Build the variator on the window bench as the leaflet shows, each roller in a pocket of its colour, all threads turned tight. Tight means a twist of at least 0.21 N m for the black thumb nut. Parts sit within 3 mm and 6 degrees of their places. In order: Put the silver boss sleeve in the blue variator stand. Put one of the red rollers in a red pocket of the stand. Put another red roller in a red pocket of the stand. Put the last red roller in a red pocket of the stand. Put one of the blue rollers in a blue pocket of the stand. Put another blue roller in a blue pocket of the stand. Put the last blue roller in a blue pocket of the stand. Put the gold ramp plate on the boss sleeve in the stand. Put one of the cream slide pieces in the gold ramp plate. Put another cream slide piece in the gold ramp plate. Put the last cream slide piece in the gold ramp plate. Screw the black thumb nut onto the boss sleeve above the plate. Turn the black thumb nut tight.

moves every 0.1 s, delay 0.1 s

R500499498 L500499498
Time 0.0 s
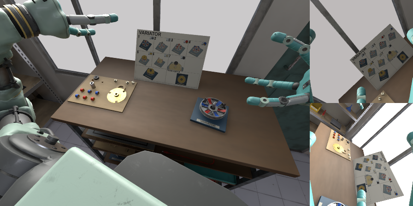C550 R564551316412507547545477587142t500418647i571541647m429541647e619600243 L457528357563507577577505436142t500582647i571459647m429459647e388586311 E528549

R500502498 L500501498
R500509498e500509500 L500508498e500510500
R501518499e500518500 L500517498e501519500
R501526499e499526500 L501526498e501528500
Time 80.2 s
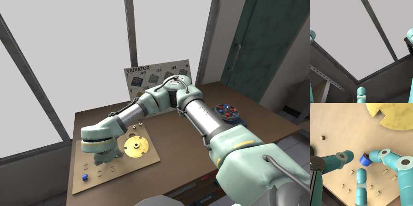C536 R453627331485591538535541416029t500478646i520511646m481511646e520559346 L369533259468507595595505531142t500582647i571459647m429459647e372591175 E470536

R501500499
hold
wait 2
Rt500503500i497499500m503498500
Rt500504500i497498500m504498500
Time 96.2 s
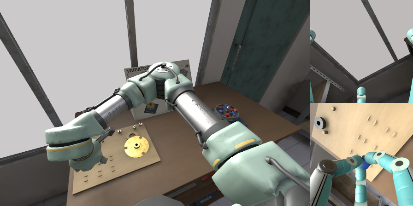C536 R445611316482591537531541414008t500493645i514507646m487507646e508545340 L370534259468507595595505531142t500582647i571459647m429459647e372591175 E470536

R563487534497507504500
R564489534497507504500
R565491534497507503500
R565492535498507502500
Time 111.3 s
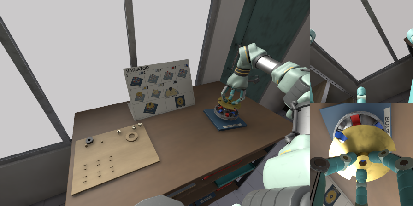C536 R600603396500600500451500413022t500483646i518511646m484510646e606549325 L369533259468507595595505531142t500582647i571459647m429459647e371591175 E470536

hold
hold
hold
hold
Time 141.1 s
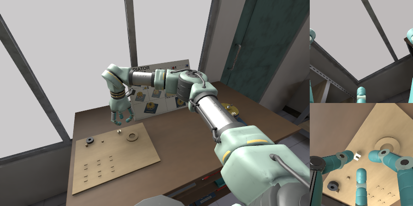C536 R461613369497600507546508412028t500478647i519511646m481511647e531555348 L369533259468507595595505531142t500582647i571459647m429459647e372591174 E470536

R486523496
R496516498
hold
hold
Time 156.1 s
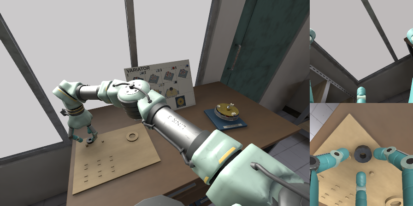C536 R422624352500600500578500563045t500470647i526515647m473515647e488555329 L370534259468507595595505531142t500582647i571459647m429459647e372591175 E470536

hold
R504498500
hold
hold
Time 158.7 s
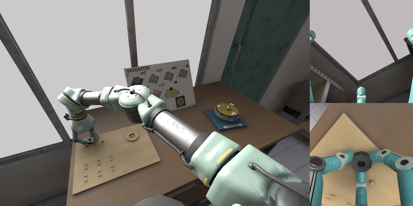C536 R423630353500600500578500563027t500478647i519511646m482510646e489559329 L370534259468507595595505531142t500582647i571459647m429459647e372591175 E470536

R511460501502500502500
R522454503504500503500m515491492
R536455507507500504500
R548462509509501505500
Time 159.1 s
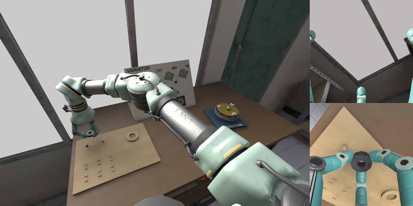C536 R426619354498600502578500563027t500478647i519511646m482510646e495551333 L370534259468507595595505531142t500582647i571459647m429459647e373591175 E470536

R559471511510501507500e572480530
R565479513512501508500
R570485513512500508500
R572488514512500507500
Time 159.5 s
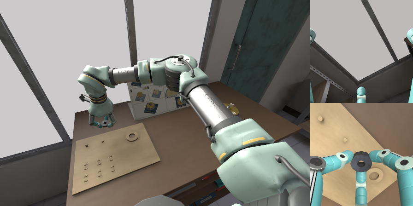C536 R444608358490598515579498562027t500478647i519511646m482510646e520541344 L370533259468507595595505531142t500582647i571459647m429459647e372591175 E470536

R573490514511500505500
R573491515510501503500
R572492515508501501500
R573493515507501500500i484490492
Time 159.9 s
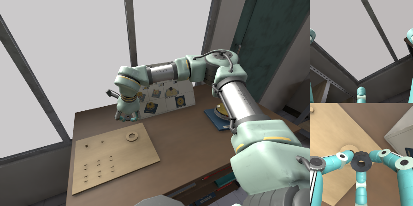C536 R473604365483594531579495561027t500478647i519511646m482510646e549539347 L369533259468507595595505531142t500582647i571459647m429459647e372591175 E470536

R572493515506501498500
R573494516505502497500
R572493516503502496500
R572494516502502495500
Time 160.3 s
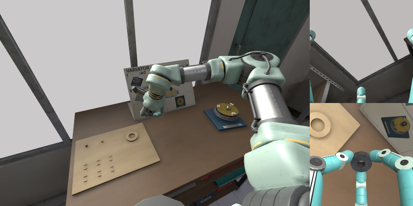C536 R498602371485591538580489559027t500478647i519511646m482510646e574539343 L369533259468507595595505531142t500582647i571459647m429459647e372591175 E470536

R571494516502502494500
R571495516501502493500
R572495516499502494500
R572495517498502494500
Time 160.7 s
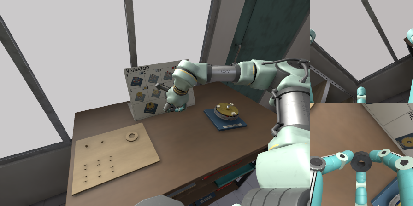C536 R524600378492591540580482557027t500478647i519511646m482510646e594541334 L369533259468507595595505531142t500582647i571459647m429459647e372591175 E470536

R572496517496502495500
R572496517495502495500
R572496517492501497500
R572497517491501497500
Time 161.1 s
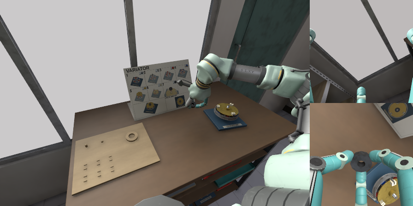C536 R550599384498594535581481556027t500478647i519511646m482510646e607545324 L369533259468507595595505531142t500582647i571459647m429459647e371591175 E470536

R571497517488501498500
R570498517487501499500
R567499516485500500500t500514494i485489492m515492492e496493503
R565500516485500500500
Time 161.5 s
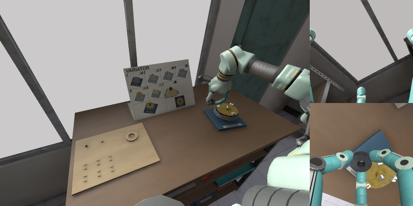C536 R576599391500598520581488557027t500478647i519511646m482510646e613548319 L369533259468507595595505531142t500582647i571459647m429459647e371591175 E470536

R561502515486500499500
R555505513488500499500
R540510509491500499500
R524514505
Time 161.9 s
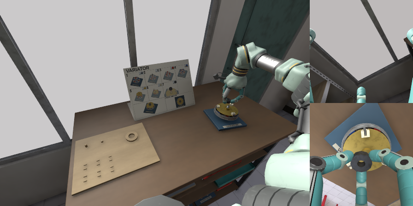C536 R595601395500600504581498559027t500478647i520510646m482510646e608545323 L369533259468507595595505531142t500582647i571459647m429459647e371591175 E470536

R510512501
hold
hold
hold
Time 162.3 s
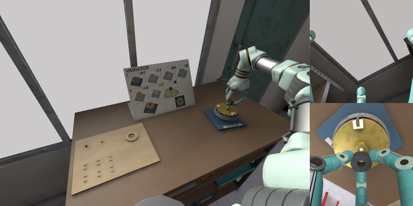C536 R601605396500600500581500559027t500478647i520510646m482510646e605545326 L369533259468507595595505531142t500582647i571459647m429459647e371591174 E470536

hold
R500498499
hold
R500499499499500501500
R499502500499500503500i484491492m514491493
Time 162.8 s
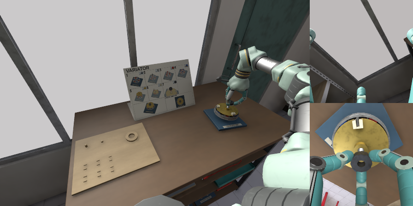C536 R601605397500600500581500559027t500478647i520510646m482510646e605545326 L369533259468507595595505531142t500582647i571459647m429459647e371591175 E470536

R498505500
R498507500500500502500
R499507499
R500507498500500501500
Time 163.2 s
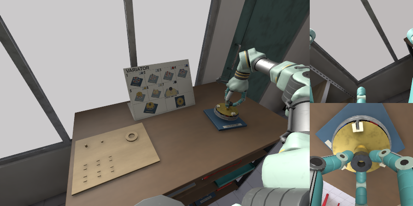C536 R601607397498600499581503559027t500478647i519511646m482510646e604546327 L369533259468507595595505531142t500582647i571459647m429459647e371591175 E470536

R500506498
hold
hold
hold
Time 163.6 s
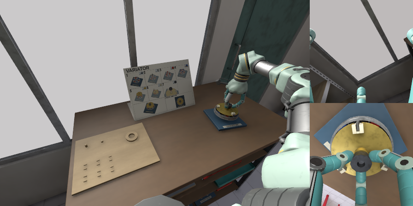C536 R601610397497600499581503558027t500478647i519511646m482510646e604547327 L369533259468507595595505531142t500582647i571459647m429459647e371591175 E470536

R500498499501523500500
R501499499500545500500t500513494i486490493m514492493
R501499499500561500500
R501499499500564500500i486491493m513492493
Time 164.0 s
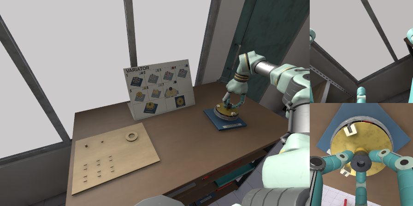C536 R601610397497600500592503538027t500478647i519511646m482510646e605548327 L369533259468507595595505531142t500582647i571459647m429459647e371591175 E470536

R501498499501565500500i487492494m512492494
R501498499501565500500
R501499499501565500500t500513495
R501499499500565500500
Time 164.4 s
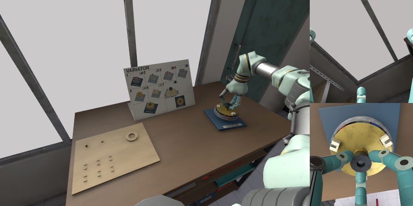C536 R601610397498600503588503452027t500478646i519511646m481510646e607549325 L369533259468507595595505531142t500582647i571459647m429459647e371591175 E470536

R501499499500565500500e499499501
R502499499500565500500
R502499499500565500500
R502499499500565500500
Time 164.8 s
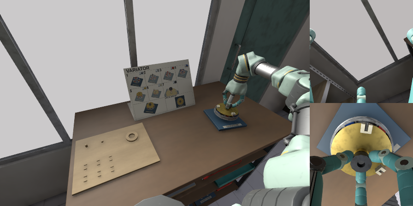C536 R601610397500600503526503404027t500478647i519511646m481510646e607549325 L369533259468507595595505531142t500582647i571459647m429459647e372591175 E470536

R502499499500566500500
R502499499500566499500
R502499498500565499500
R502499498500565499500
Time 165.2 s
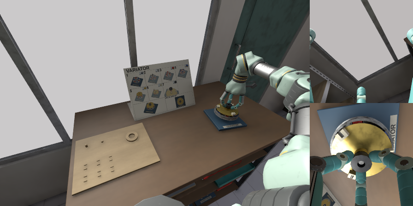C536 R601610397502600502457503410027t500478647i519511646m481510646e606550325 L369533259468507595595505531142t500582647i571459647m429459647e372591175 E470536

R502499498500565500500
R502499498500566500500
R502499498500565500500e494499505
R501499498500565499500
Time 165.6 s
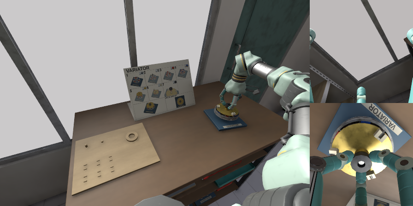C536 R601610397503600500403503478027t500478646i519511646m481510646e605551326 L369533259468507595595505531142t500582647i571459647m429459647e372591174 E470536

R501499498500565500500
R501499498500566500500
R501499498500565500500
R501499498499565500500
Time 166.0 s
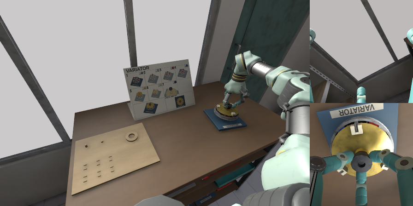C536 R601610397502600498411503546027t500478646i519511647m481510646e604551327 L369533259468507595595505531142t500582647i571459647m429459647e371591174 E470536

R501499498499565500500
R501499498500565500500
R501499498500565500500
R501499498500561500500
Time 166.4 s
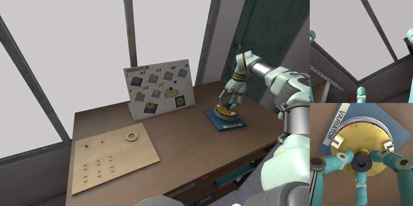C536 R601610397499600497482503598027t500478646i519511647m482511646e603552328 L369533259468507595595505531142t500582647i571459647m429459647e371591175 E470536

R500499499500543500500
R500499499500521500500
hold
hold
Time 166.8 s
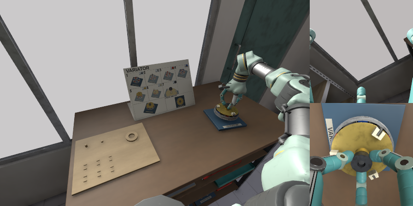C536 R601610397498600497529503596027t500478647i519511647m482510646e603553328 L369533259468507595595505531142t500582647i571459647m429459647e371591175 E470536

hold
R500499499500498500500t500506497i493495497m506496497
R500499499500496500500t500501500i499500500m501500500
R500499499500490500500t500499500i501501500m499501500
R500499498500481500500t500498500i502501500m498502500
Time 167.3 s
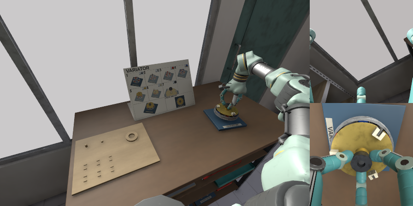C536 R601610397498600497527503596029t500477647i520511647m481511646e603553328 L369533259468507595595505531142t500582647i571459647m429459647e371591175 E470536

R500499498500465500500t500496500i503501500m497502500e497495502
R500498499500450500500t500496500i504502500m496503500
R499497499500441500500
R499498499501437500500m498501500
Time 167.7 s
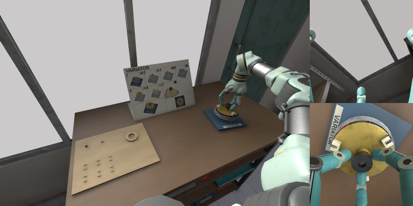C536 R601610397499600497480503598038t500473647i523514647m477513647e603552328 L369533259468507595595505531142t500582647i571459647m429459647e371591175 E470536

R499498498501436500500
R500498498501436500500
R500498498500437500500
R500499499500437500500i499500500
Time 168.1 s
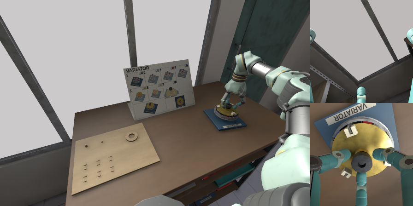C536 R601610397502600498416502555040t500472647i525514647m476514647e604551328 L369533259468507595595505531142t500582647i571459647m429459647e371591175 E470536

R500499499500437500500
R500498499500437500500
R500498498500437501500
R500498498500436501500
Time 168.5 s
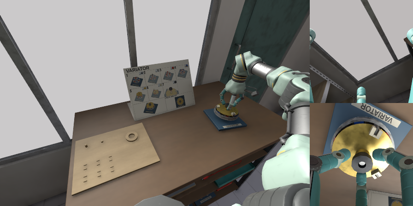C536 R601610397502600499402502480040t500472647i524514647m476514647e604551327 L369533259468507595595505531142t500582647i571459647m429459647e371591175 E470536

R500498498500436500500
R500498499500436500500
R500498499500437500500e499495500
R500498499500437501500
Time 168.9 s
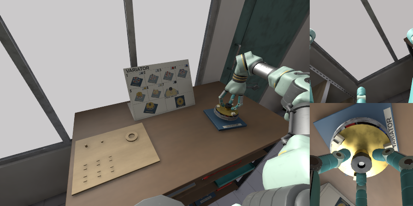C536 R601610397502600501446502416040t500472647i524514647m476514647e605551326 L369533259468507595595505531142t500582647i571459647m429459647e371591175 E470536

R500498499500437500500
R500498498500437500500
R500499498500436500500
R500498498500436500500
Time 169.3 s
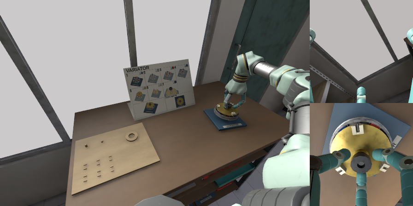C536 R601610397500600501521501402040t500472647i524514647m476514647e606549326 L369533259468507595595505531142t500582647i571459647m429459647e371590175 E470536

R500498499500436500500
R500498499500437500500
R500498499500437500500
R500498499500437500500
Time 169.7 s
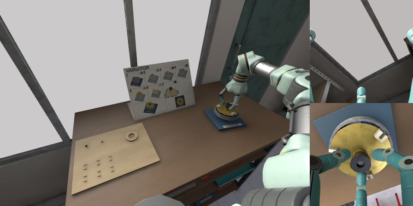C536 R601610397499600501584501446040t500472647i524514647m476514647e605549326 L369533259468507595595505531142t500582647i571459647m429459647e371591175 E470536

R500498499500436499500
R500499499500436499500
R500499498500436499500
R500498498500440500500e497495503
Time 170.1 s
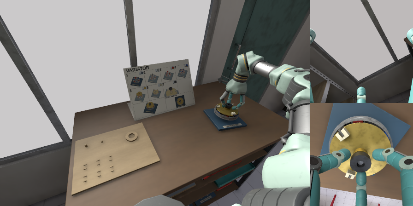C536 R601610397500600500597500523040t500472647i524514647m476514647e605548326 L369533259468507595595505531142t500582647i571459647m429459647e371591175 E470536

R500498498500459500500
R500498499500480500500
hold
hold
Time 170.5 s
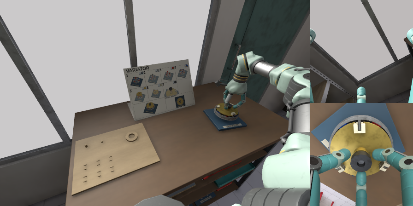C536 R601610397500600500577500563040t500472647i524514647m476514647e605547326 L369533259468507595595505531142t500582647i571459647m429459647e371591175 E470536

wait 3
R498497498
hold
R498498498
hold
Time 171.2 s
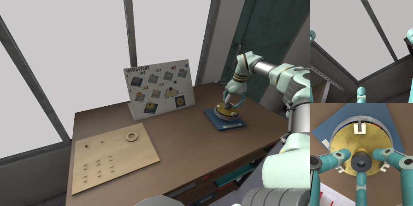C536 R601610397500600500577500564040t500472647i524514647m476514647e605547326 L369533259468507595595505531142t500582647i571459647m429459647e371591175 E470536

hold
hold
R500498499500501500500t500506500i495497500m505497500
R500498499500503500500
R500498499500504500500t500506500i495496500
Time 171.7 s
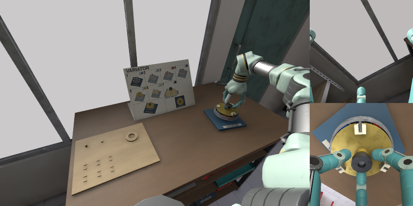C536 R600610397500600500578500563035t500475647i522513647m478513647e605547326 L369533259468507595595505531142t500582647i571459647m429459647e371591175 E470536

R499498498500506500500t500506500i495496500m501500500
R499498498500513500500t500504498i496497498m504497498
R500499498500523500500t500507496i490495495m510494495
R500499499500538500500t500508496i489494494m511492495
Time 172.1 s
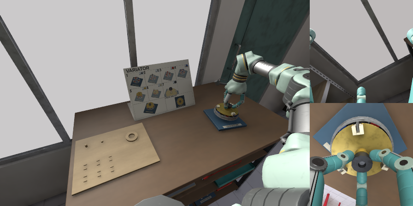C536 R600610397500600500584500554030t500478647i520512648m480513647e605547327 L369533259468507595595505531142t500582647i571459647m429459647e371591175 E470536

R500498499500551500500
R500498498500559500500
R500498498501561500500
R500498498501562500500i489495495
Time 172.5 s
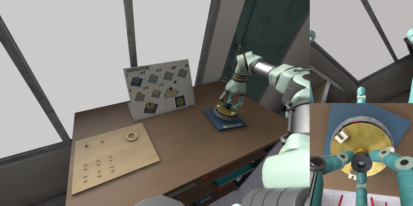C536 R600610397500600500600500495028t500478647i520511647m481512646e605548327 L369533259468507595595505531142t500582647i571459647m429459647e371591175 E470536

R500498498500562500500
R499498498500562500500
R499498498500562500500
R499498498500562500500
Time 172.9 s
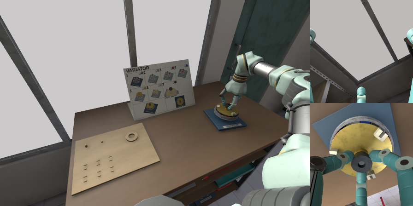C536 R600611397500600500575500434028t500478647i520511647m481511646e605549326 L369533259468507595595505531142t500582647i571459647m429459647e371591175 E470536

R499498498500562500500t500509496i487495494m510493495e497497503
R499498498500562500500t500510496i486494494m511492495
R499497498500562500500t500511495i485494493m513491494
R499498498500562500500
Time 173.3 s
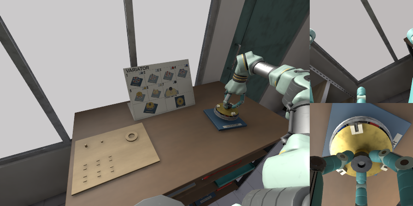C536 R600610397500600500498500400028t500478647i519511647m481511646e605549326 L369533259468507595595505531142t500582647i571459647m429459647e371591174 E470536

R499498498500562500500m513492494
R499498498500562500500
R499498498500562500500
R499498498500562500500
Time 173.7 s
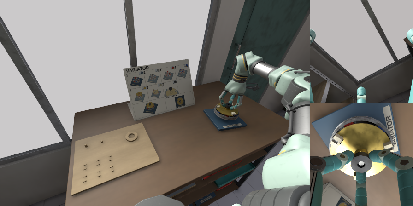C536 R600610397500600500429500430028t500478646i519511646m481511646e605550326 L369533259468507595595505531142t500582647i571459647m429459647e371591174 E470536

R499498498500562500500
R499497498500562500500
R499498498500562500500
R499498499500562500500
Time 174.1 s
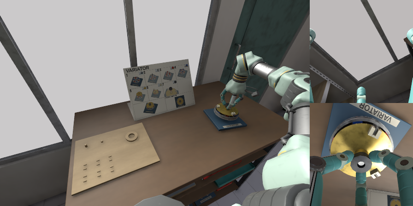C536 R600610397500600500400500499028t500478646i519511646m480511646e605551326 L369533259468507595595505531142t500582647i571459647m429459647e371591174 E470536

R499498499500562500500
R499498498500562500500
R499498498500562500500
R499498498500562500500
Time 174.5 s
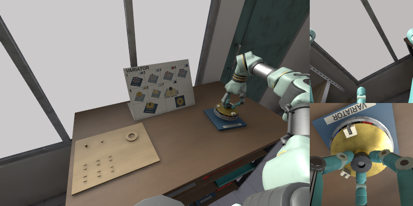C536 R600611397500600500421500562028t500478646i519511646m480511646e605552327 L369533259468507595595505531142t500582647i571459647m429459647e371591175 E470536

R499498499500562500500
R499498499500562500500e497499502
R499497499500559500500
R500497498501541500500
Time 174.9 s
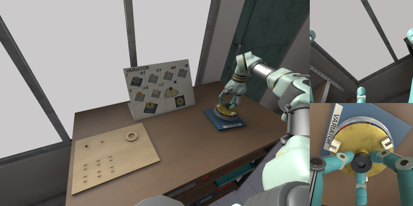C536 R600611397500600499496501600028t500478646i518512646m480511647e605553327 L369533259468507595595505531142t500582647i571459647m429459647e371591175 E470536

R500498498
hold
R500497499500501500500
hold
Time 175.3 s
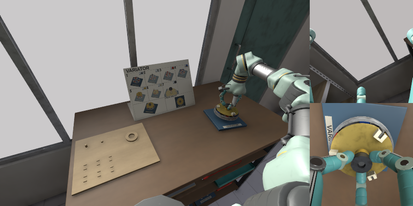C536 R600611397500600500522500597028t500479646i518512646m480511647e605553326 L369533259468507595595505531142t500582647i571459647m429459647e371591175 E470536

hold
R499498498500498500500t500508497i490494496m511494495
R499498498500496501500t500503499i496498499m504498499
R500498498500490501500t500499500i501500500m499500500
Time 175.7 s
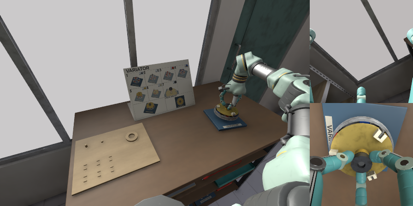C536 R600611397500600500522500598028t500478646i519512646m480511647e605553326 L369533259468507595595505531142t500582647i571459647m429459647e371591175 E470536

R500498499500481500500t500498500i502501500m498501500
R500498499500464500500t500496500i503501500m498502500
R499498499500448500500t500496500i503501500m497502500
R500498498500438500500
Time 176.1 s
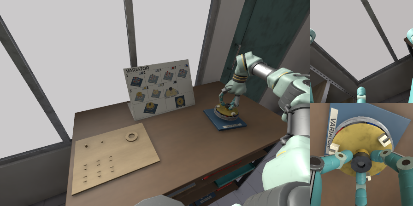C536 R600611397500600500492500600034t500475646i521513647m477512647e605552327 L369533259468507595595505531142t500582647i571459647m429459647e371591175 E470536

R500499498500435500500i502501500
R500499499500434500500t500499500m499501500
R500498499500434500500i501500500
R500498499500434500500i501500500
